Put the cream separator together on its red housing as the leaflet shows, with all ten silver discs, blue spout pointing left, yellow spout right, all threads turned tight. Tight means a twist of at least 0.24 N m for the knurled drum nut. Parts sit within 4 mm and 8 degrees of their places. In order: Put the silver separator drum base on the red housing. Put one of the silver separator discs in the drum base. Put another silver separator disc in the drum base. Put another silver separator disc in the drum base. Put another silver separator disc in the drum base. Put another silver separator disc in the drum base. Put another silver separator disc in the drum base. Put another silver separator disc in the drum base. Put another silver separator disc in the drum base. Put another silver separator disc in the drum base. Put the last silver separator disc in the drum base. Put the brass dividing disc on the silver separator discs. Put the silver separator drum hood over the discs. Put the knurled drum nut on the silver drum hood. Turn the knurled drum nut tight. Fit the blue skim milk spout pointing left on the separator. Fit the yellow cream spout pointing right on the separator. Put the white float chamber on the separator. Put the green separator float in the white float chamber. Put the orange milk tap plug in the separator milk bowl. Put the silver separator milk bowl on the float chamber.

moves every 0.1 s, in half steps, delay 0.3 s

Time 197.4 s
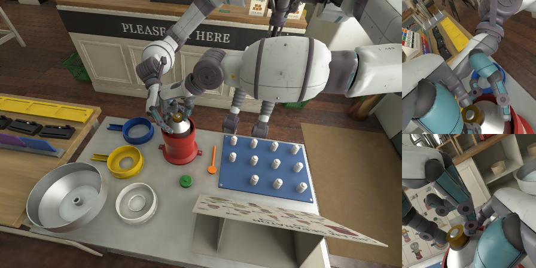C551 R480635377574550455449498414049t525511653i523607655m509555579e466630535 L481624375499600500596501472015t522468653i524418654m509446588e614548334

L498500499501566498500
L498500499501574498500m500500496
L497500500501582498500
Rt495507500i499491500 L496500499501590498500e417520524
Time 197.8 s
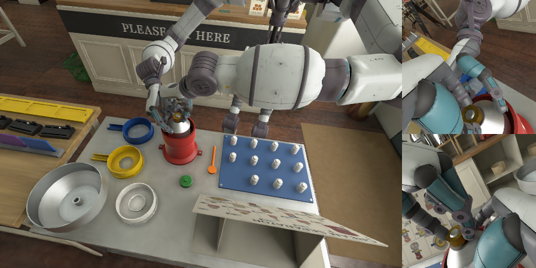C551 R480635377574550455449498414049t525512653i524606655m509555579e466630535 L482624375499600500577500436015t522467653i523418654m509446583e610557336

L496500499500596497500m500498498
R500512500t495506500i499492500 L497500500498600496500e393494537
Rt494507500 L497500500498600496500
Ri499491500 L497500500497600498500e395478543
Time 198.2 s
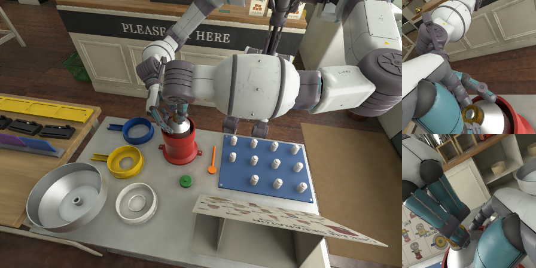C551 R480635377574550455449498414049t525511653i524606655m509555579e466630535 L481624375498600501513501401016t522467653i523418654m509445579e594563341

Rt494508499i499490500 L497500500497600498500
Rt494510499i499489500 L498500499495600497500e411468545
L498500499495600497500
Rt494509500i499490500 L498500499495602497500e436462535
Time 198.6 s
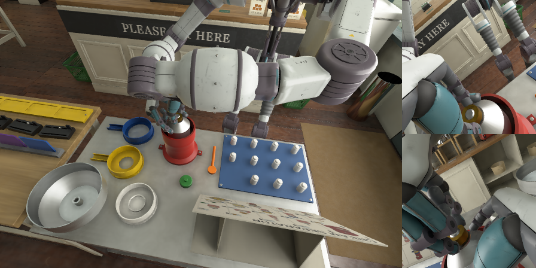C551 R480635377574550455449498414049t525511653i524606655m509555579e466630535 L481624376498600502443500418016t522467653i523418654m509444578e574561350

Rt494508500 L498500499495600497500
Rt494507500i499491500 L498500499495600497500e466454520
L498500499496588499500
Rt494509499i499490500 L498498499496552499500
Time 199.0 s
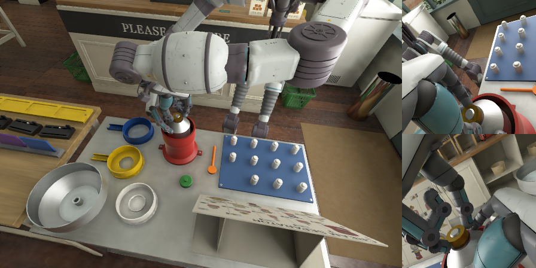C551 R480635377574550455449498414049t525511654i524606655m509555579e466630535 L482624376499600502402500478016t522467653i523418654m509444578e562554357

Ri499489500
Rt495509499
Rt495508500i499490500
Ri499491500 Lt500493499i500508499
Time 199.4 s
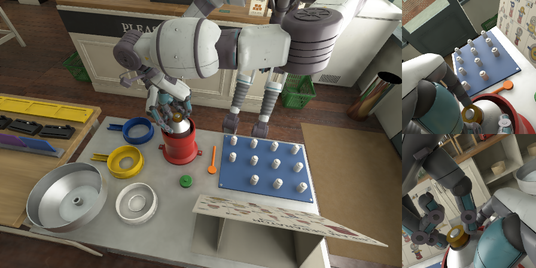C551 R480635377574550455449498414049t525511653i524606655m509555579e466630535 L482624376500600501401500510016t522467653i523418654m509444578e560549358

Rt495507500 Lt500498500i500502500
Lt500501500i501500500
Rt495509499i499490500 Li500500499
Lt500501500i500500499
Lt500501500i500499500
Rt495508500 L498502499500488500500t500501500
